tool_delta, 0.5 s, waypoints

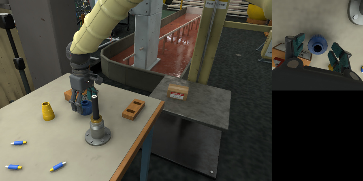R -199 471 633, -1 100 1, -47 0 -88, 84. Camera 513, 2 53 85, 100 -4 0

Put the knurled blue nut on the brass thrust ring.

R500500500500500500460
